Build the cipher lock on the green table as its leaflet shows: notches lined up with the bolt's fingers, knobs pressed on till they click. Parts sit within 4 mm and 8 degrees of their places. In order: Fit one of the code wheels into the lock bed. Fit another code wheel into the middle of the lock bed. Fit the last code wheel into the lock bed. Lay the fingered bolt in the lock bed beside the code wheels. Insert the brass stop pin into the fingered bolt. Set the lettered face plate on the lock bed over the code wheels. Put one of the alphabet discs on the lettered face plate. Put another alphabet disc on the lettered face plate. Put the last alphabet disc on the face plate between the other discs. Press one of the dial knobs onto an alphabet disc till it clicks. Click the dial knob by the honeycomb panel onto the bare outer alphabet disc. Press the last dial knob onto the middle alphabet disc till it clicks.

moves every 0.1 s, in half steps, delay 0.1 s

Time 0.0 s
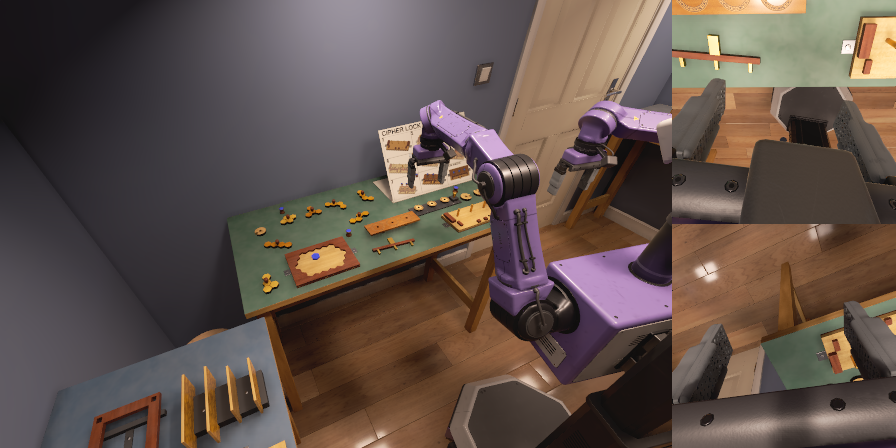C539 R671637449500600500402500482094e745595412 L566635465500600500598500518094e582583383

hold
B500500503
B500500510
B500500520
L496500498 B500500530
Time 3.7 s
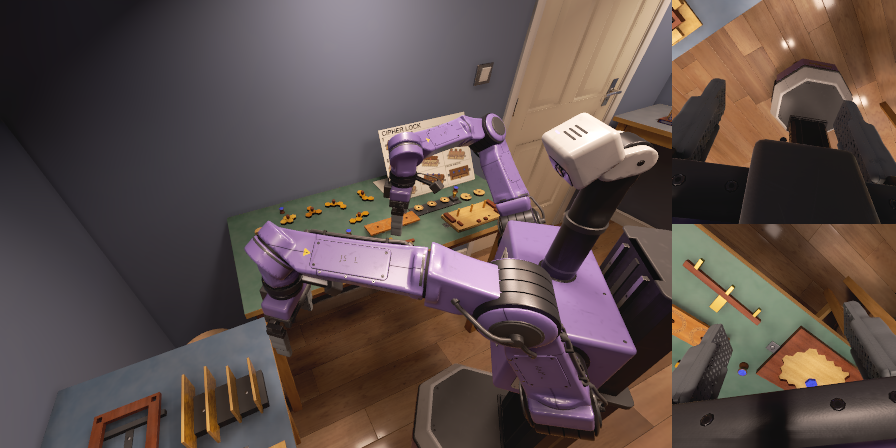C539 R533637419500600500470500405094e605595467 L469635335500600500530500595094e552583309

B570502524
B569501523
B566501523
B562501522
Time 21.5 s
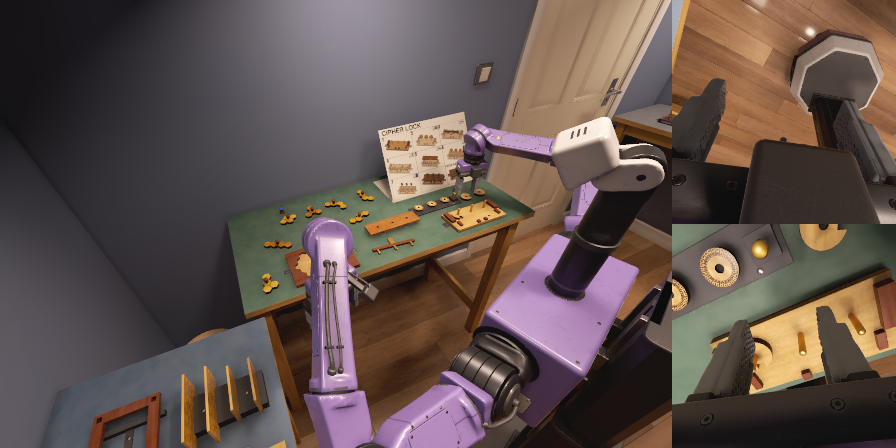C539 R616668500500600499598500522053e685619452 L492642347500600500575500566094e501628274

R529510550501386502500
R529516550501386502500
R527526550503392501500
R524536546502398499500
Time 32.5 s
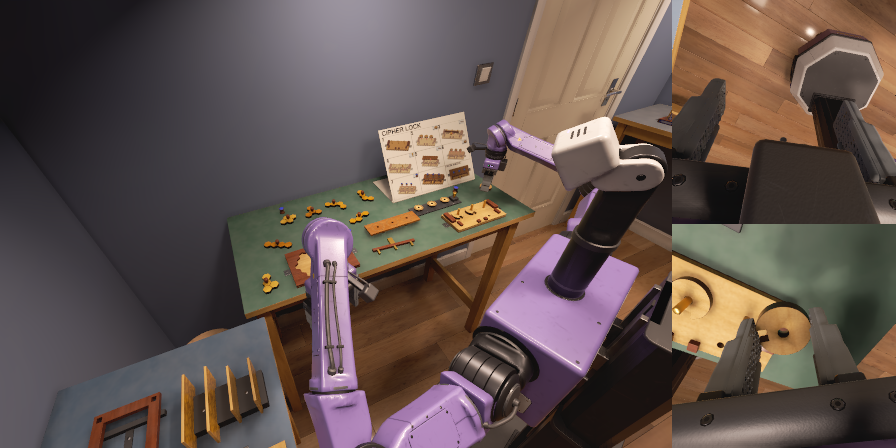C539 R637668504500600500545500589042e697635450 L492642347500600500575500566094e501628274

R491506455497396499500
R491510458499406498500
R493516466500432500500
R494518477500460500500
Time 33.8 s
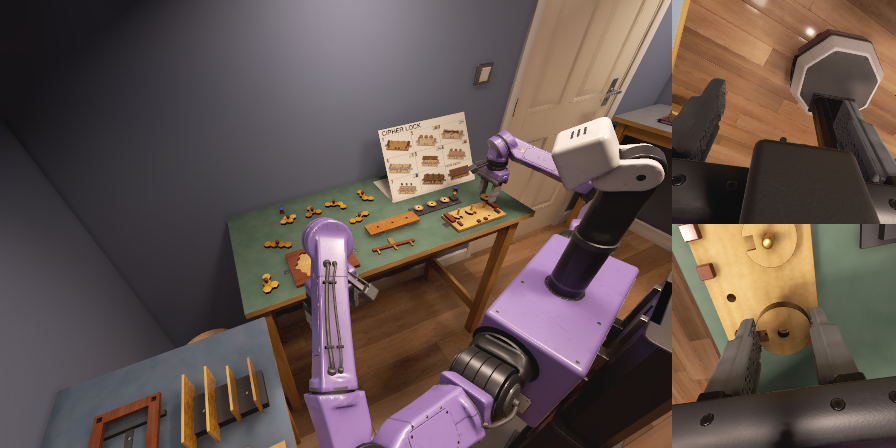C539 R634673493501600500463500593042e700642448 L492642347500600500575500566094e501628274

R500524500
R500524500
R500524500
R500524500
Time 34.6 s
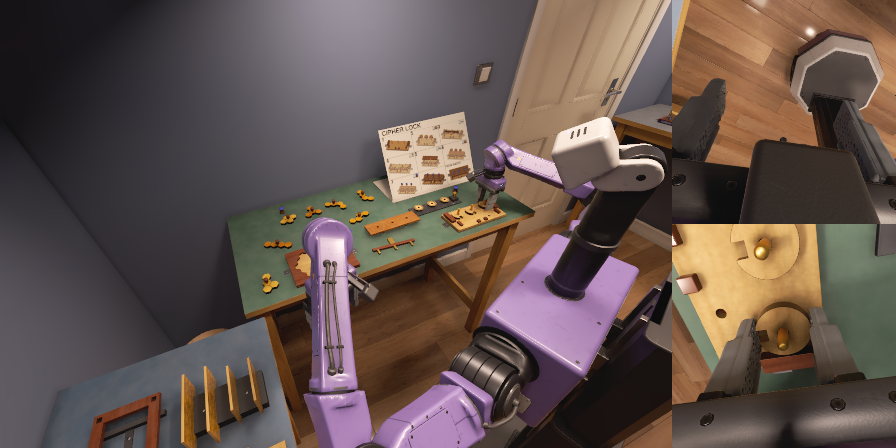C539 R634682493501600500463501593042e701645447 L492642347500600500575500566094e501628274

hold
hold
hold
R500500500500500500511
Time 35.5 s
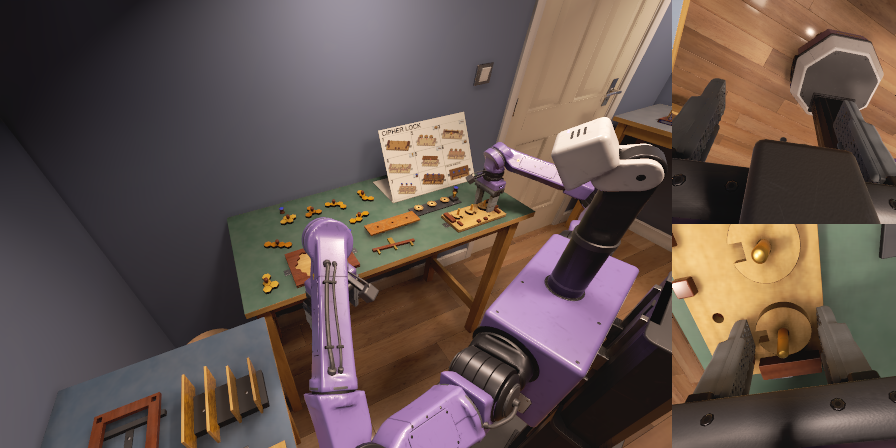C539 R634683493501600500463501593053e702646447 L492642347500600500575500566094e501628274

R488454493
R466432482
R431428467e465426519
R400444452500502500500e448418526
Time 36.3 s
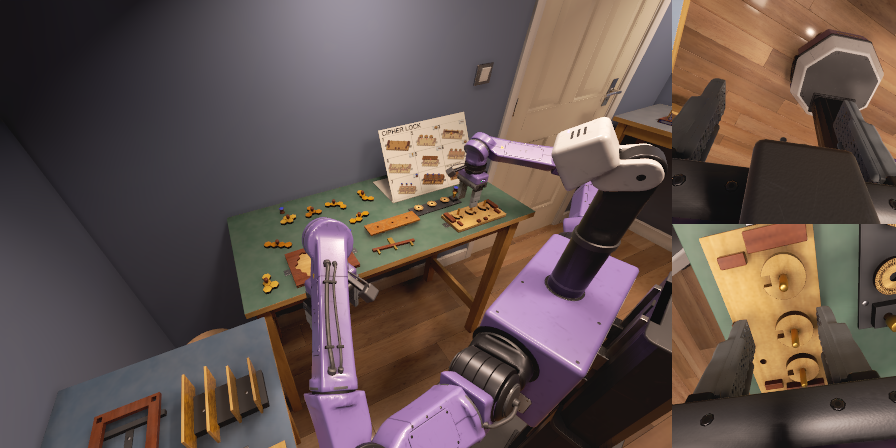C539 R608668481502600500465500594053e688626453 L492642347500600500575500566094e501628274

R359502432499504503500
R357502433499504503500
R357500433499504503500
R357502433499504503500
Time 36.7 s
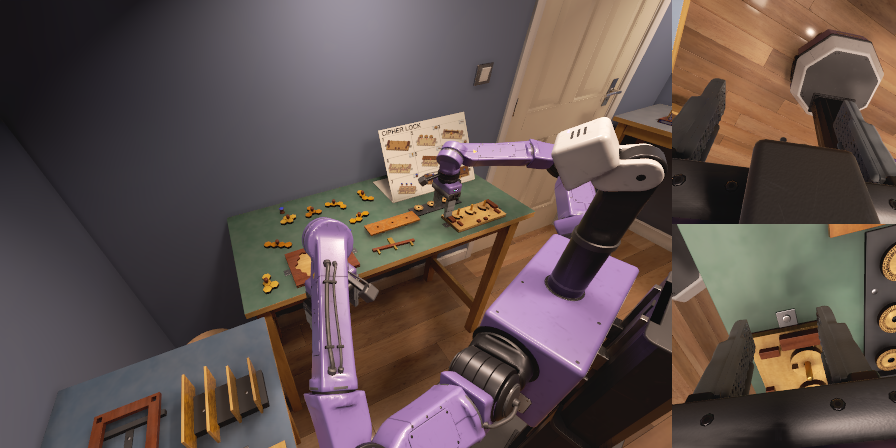C539 R583668469502600500467500594053e668616458 L492642347500600500575500566094e501628274

R357502433499504503500
R357502433499504503500
R358502435499504503500
R361506435
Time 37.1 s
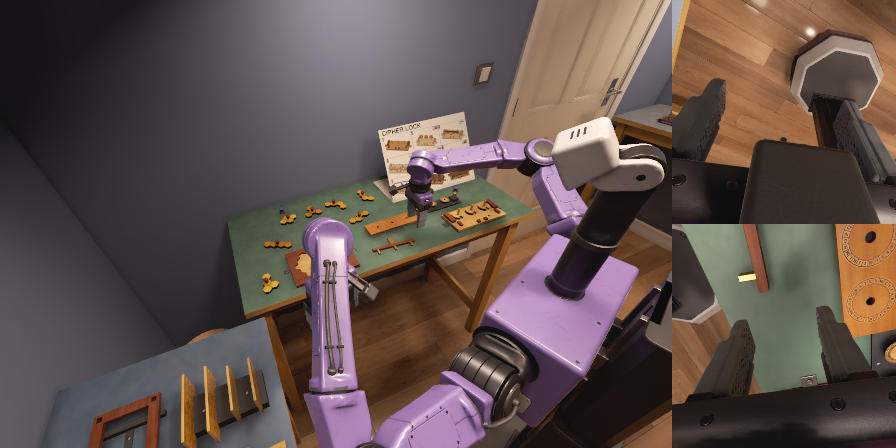C539 R557668457502600500469501595053e643612457 L492642347500600500575500566094e501628274

R374520440501502504500
R394540451501502504500
R423552465499502503500
R456552482499502503500
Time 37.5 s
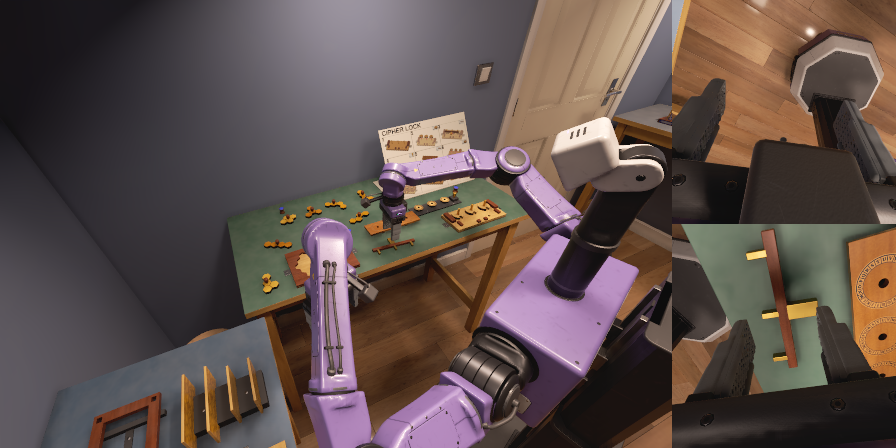C539 R535673446501600500471500596053e620614450 L491642346500600500575500566094e501628274

R481538494
R496520501
hold
hold
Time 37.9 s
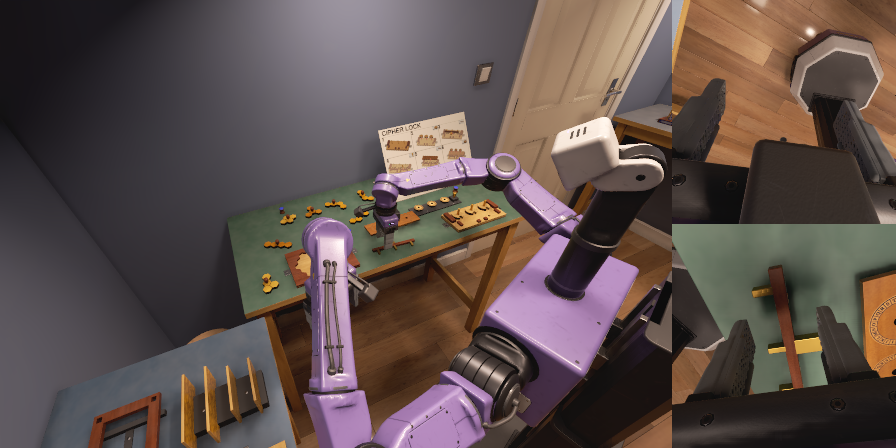C539 R531679444500600500471500596053e615618449 L492642347500600500575500566094e501628274

hold
R503516501500502500477
R503532501
R503540501
R500536500
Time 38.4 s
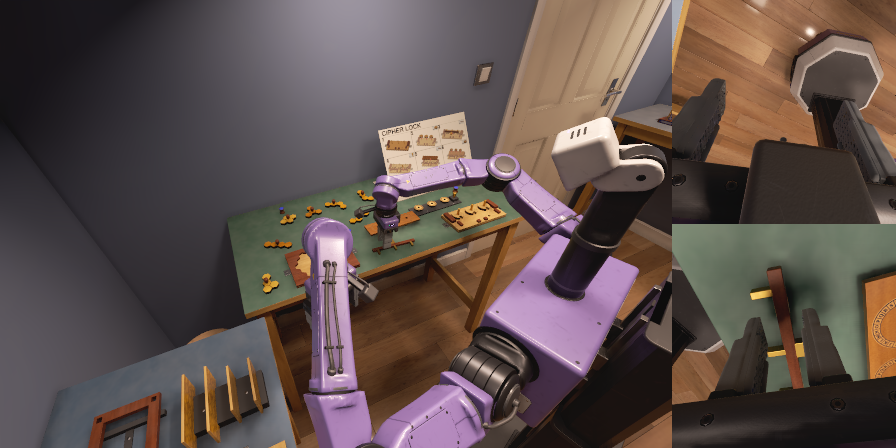C539 R531682444500600500472500596030e615620450 L492642347500600500575500566094e501628274

R500524500
hold
hold
hold
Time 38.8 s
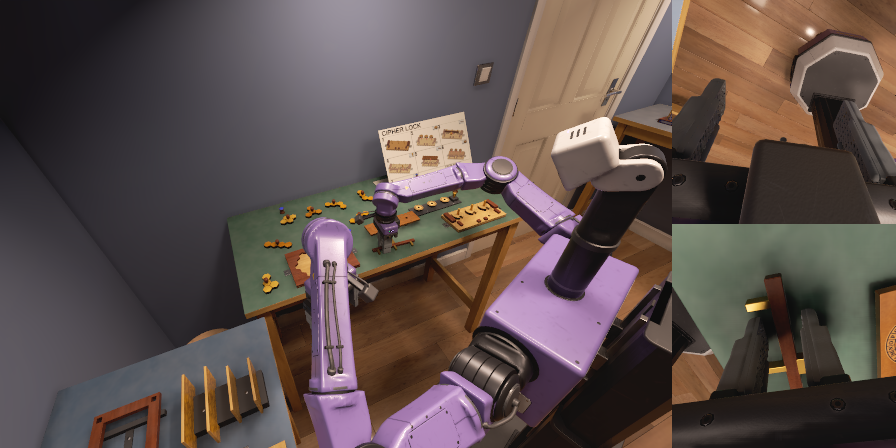C539 R531686444500600500472500596030e614622451 L491642347500600500575500566094e501628274

R501498502500500500470
hold
hold
hold
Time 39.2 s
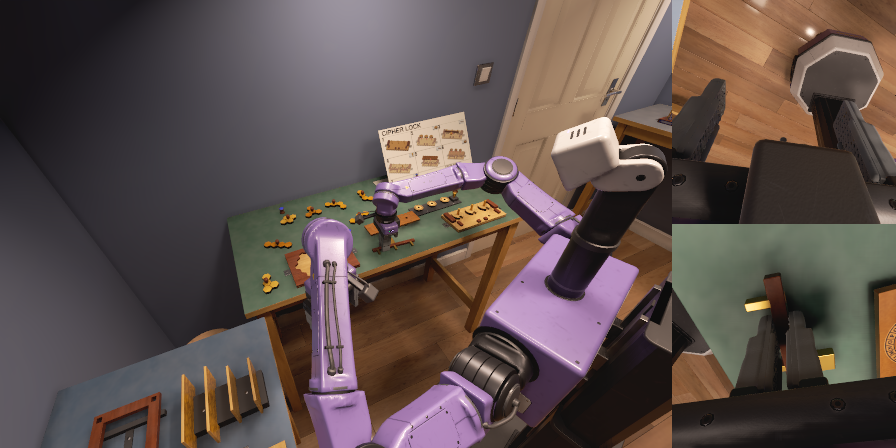C539 R532686445500600500472500596011e615622451 L491642347500600500575500566094e501628274

R502496499
R502484499
R504464499500502500500
R519434506500510500500
R541412513500522500500
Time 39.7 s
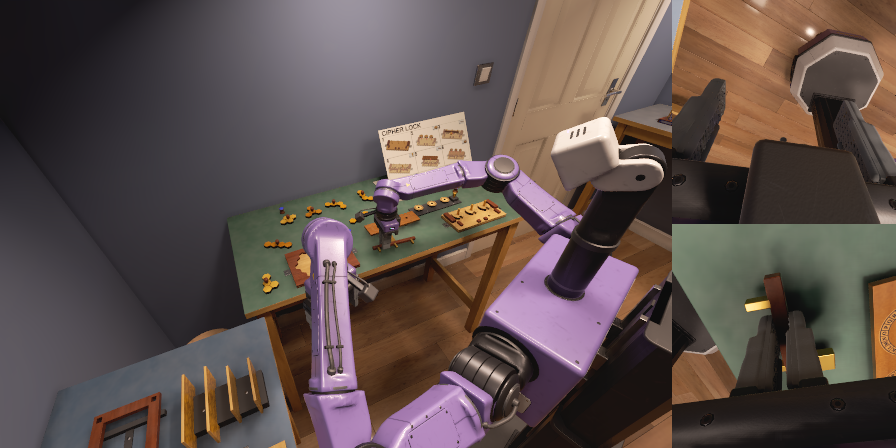C539 R533681445500600500474500597011e616619451 L491642347500600500575500566094e501628274

R578414529500550500500
R609436539500580500500
R629466547499602498500
R635486548499612498500
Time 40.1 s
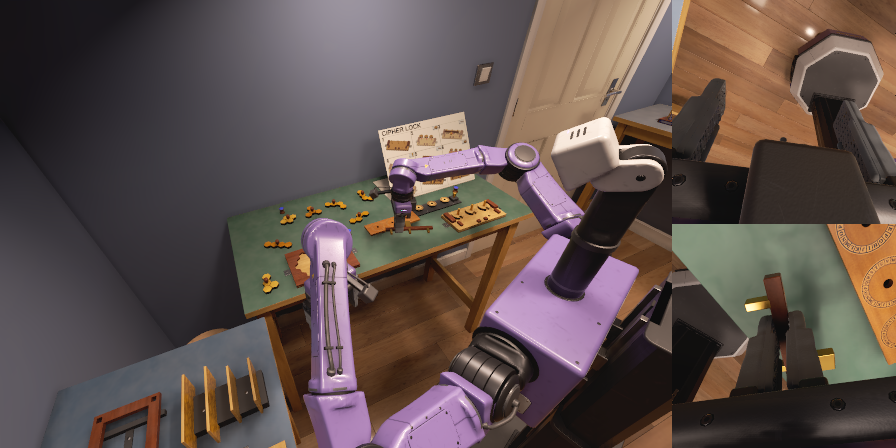C539 R546669450499600500508500600011e628613453 L491642347500600500575500566094e501628274

R631498546499616498500
R624500543499618498500
R619500542499618498500
R616500542499618498500
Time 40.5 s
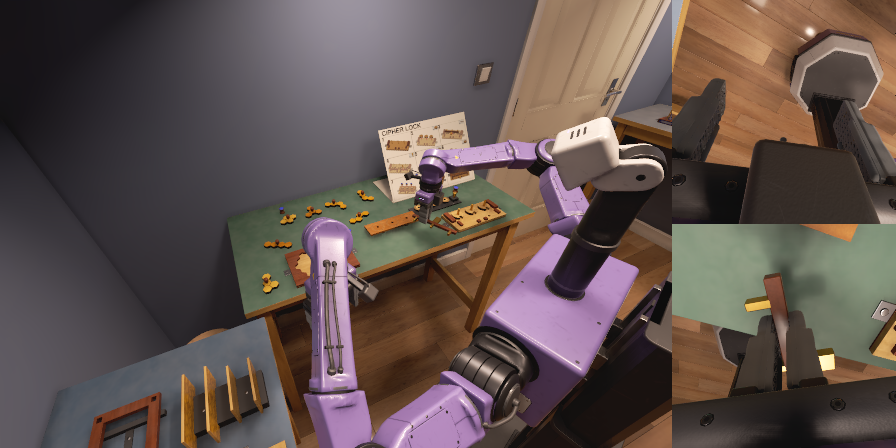C539 R570668459499600500572501569011e652613458 L491642347500600500575500566094e501628274

R616502542499618498500
R616502542499618498500
R618502541499618498500
R619500542499618498500
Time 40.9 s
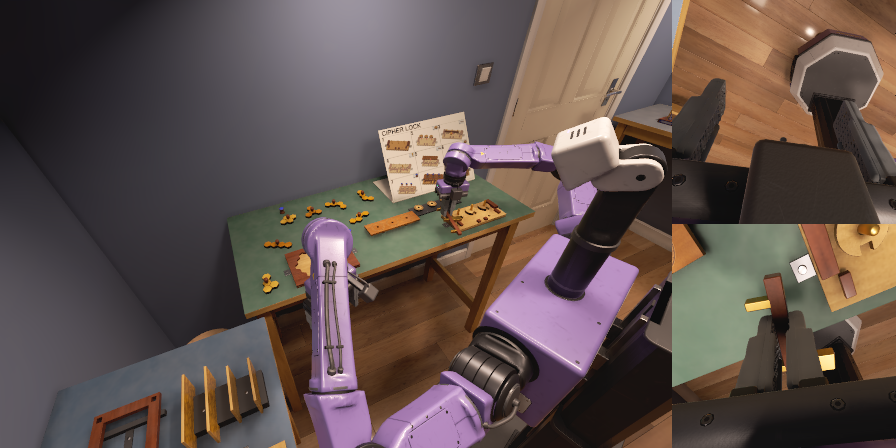C539 R591668466499600500600501502011e672619458 L492642347500600500575500566094e501628274

R624500543499618498500
R629500547499618498500
R635504548499612498500
R632508548499602498500
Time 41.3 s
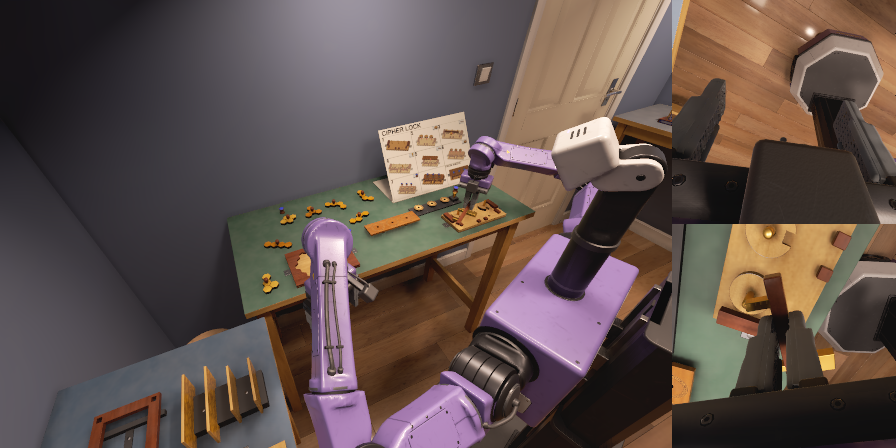C539 R613667475499600501575502434011e691629453 L492642347500600500575500566094e501628274

R606530539498576497500
R573550525498550497500
R538558513499524496500
R515550504501510497500
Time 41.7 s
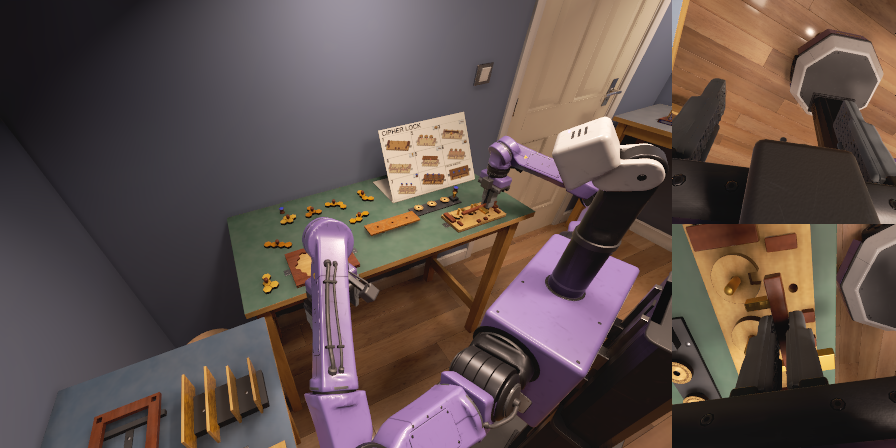C539 R631673481499600500539500408011e702645446 L492641347500600500575500566094e501628274

R504530502
R500514500
hold
hold
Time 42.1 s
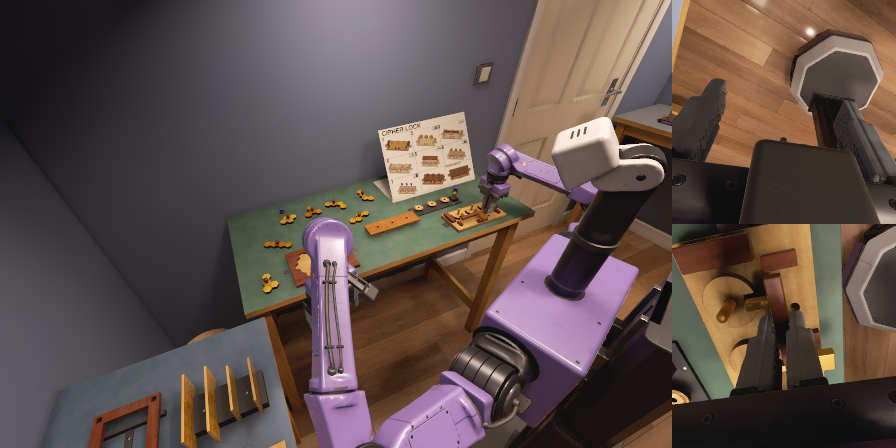C539 R632679481500600500537500407011e703649445 L492642347500600500575500566094e501628274

hold
R500500500
R500504500
R499508498
R499510498
R500512500
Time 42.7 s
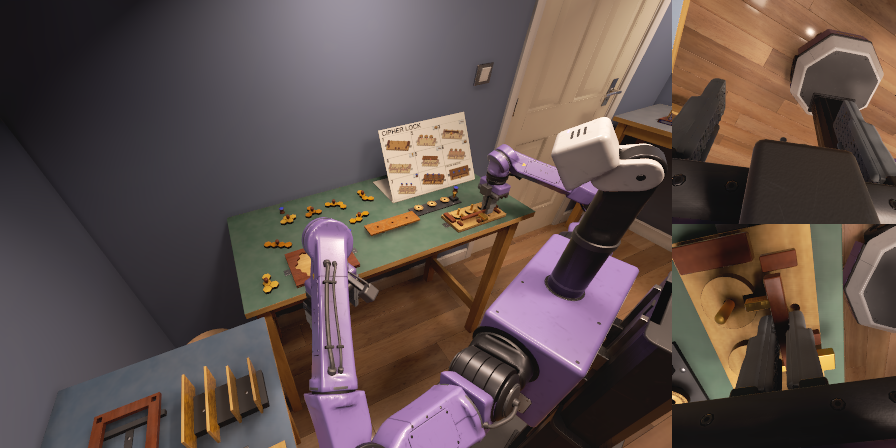C539 R632680481500600500537500407011e703649445 L492642347500600500575500566094e501628274

R500512500
R500512500
R500512500
R500508500
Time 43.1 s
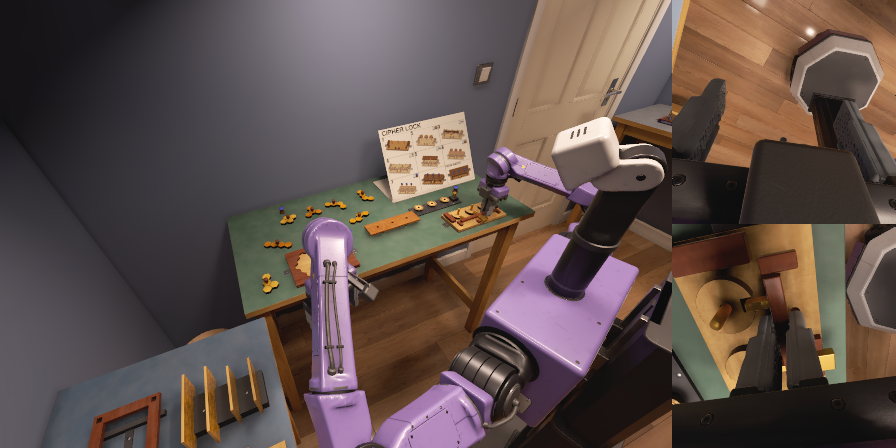C539 R632682481500600500537500407011e704650445 L492642347500600500575500566094e501628274

R500504500
hold
hold
R500502500500500500510
R500502500500500500508
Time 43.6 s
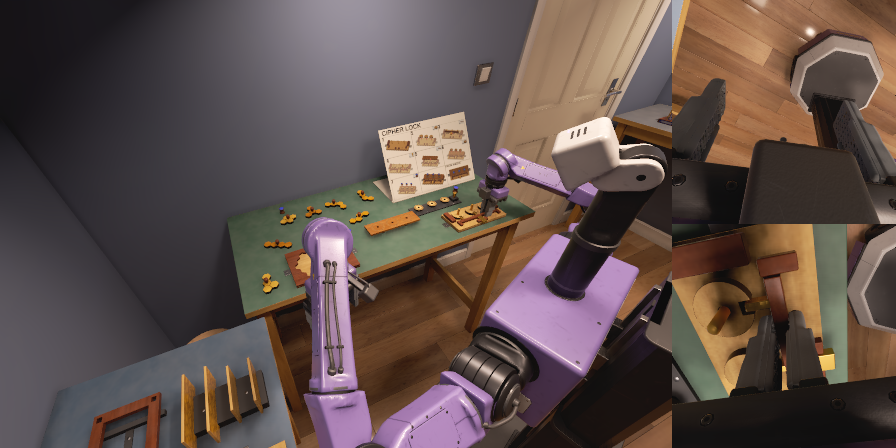C539 R632683481500600500537500407011e704650444 L492642347500600500575500566094e501628274

hold
hold
R500490500
R500474500
R492450513500494500500
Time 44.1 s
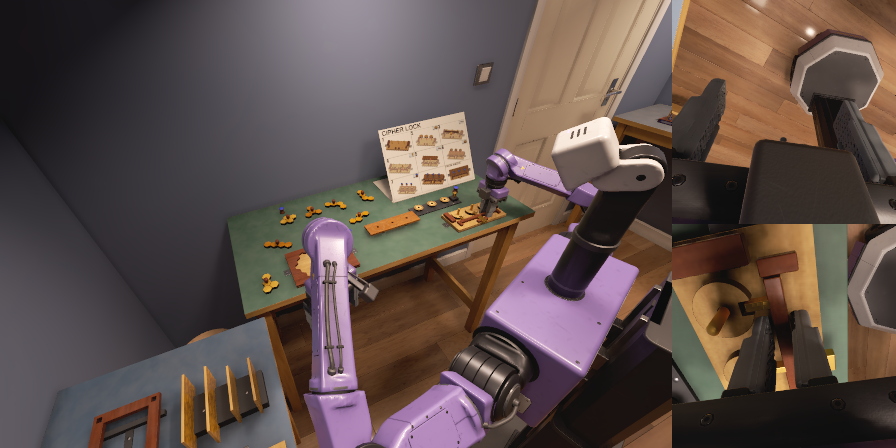C539 R632682481500600500537500407019e704650445 L492642347500600500575500566094e501628274

R478428535500486500500
R454426568500472500500
R434446598500458500500
R421474615500450500500
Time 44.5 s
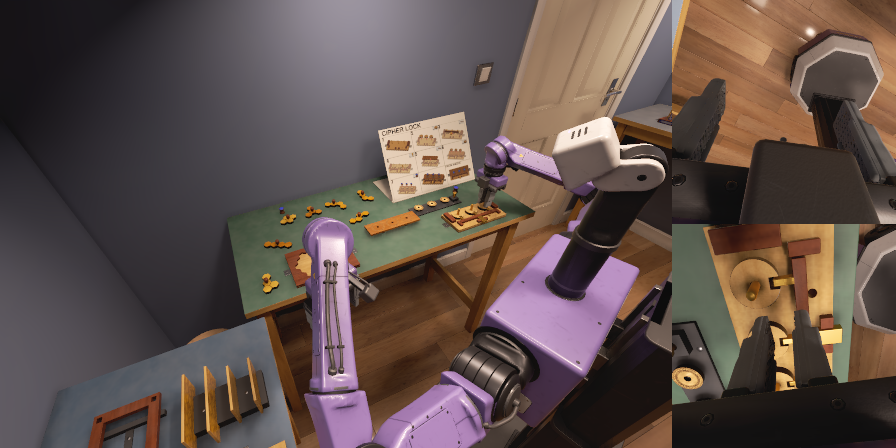C539 R627670489500600500548500412019e695634451 L492641347500600500575500566094e501628274

R420496617501452502500
R434508598502464503500
R455518569504478502500
R475518539503490501500
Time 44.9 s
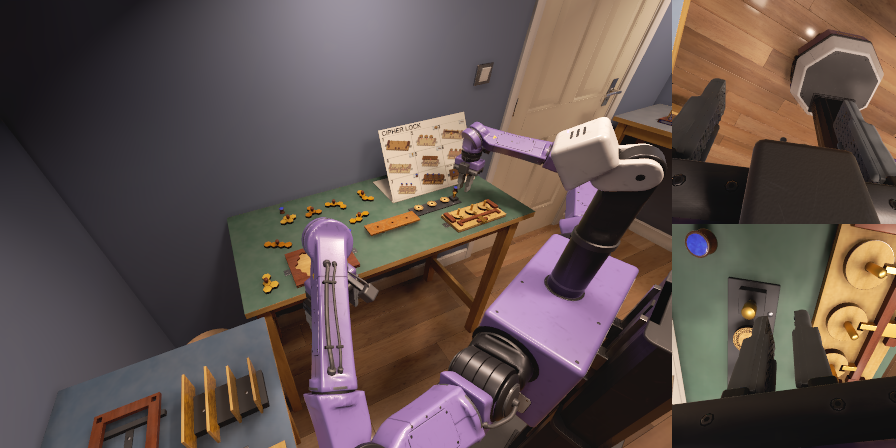C539 R614669509500600499569499428019e678623457 L491642347500600500575500566094e501628274

R490512517
R496504505501498502500
hold
hold
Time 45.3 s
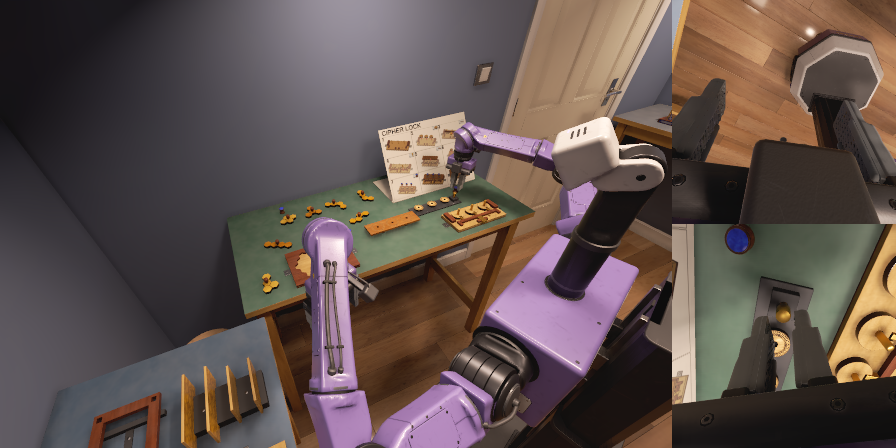C539 R611671512500600500571500430019e675623458 L492642347500600500575500566094e501628274

R501502502500488500515
R501504502500472500500
R500506500500444500500
R499508498500422500500
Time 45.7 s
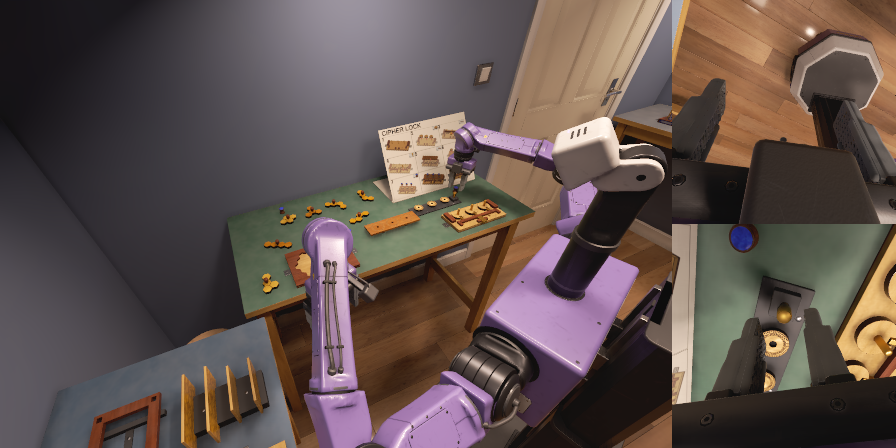C539 R611672512500600500579500439034e676623458 L492642347500600500575500566094e501628274

R499510498500404500500
R500512500502402499500
R500520500502420499500
R499526498500446500500
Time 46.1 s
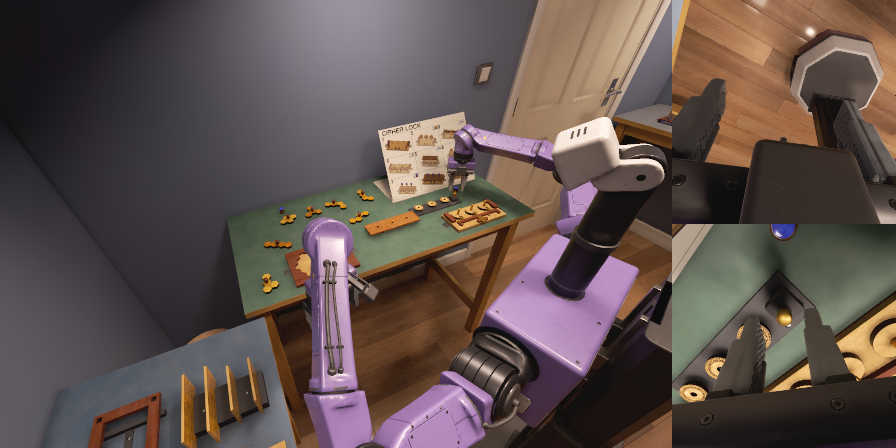C539 R611674512500600500600500492034e676623458 L492642347500600500575500566094e501628274

R499530498500472500500
R500528500500488500500
R500520500
hold
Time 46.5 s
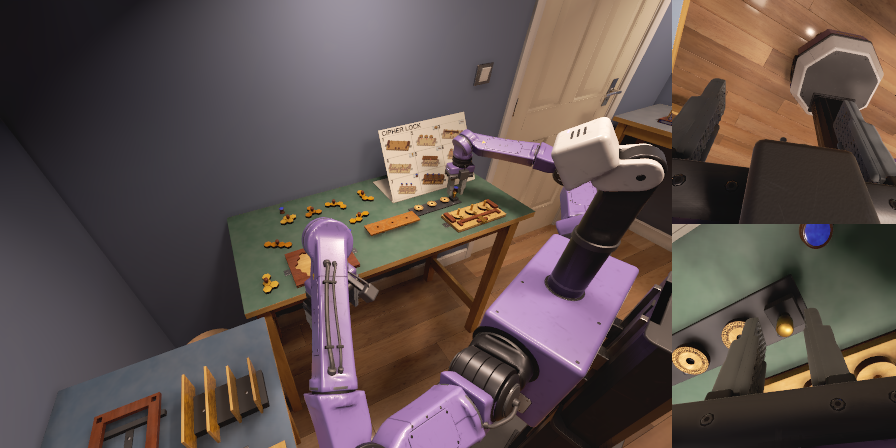C539 R611678512500600500599500510034e676624458 L492642347500600500575500566094e501628274

hold
hold
R500498500500500500466
hold
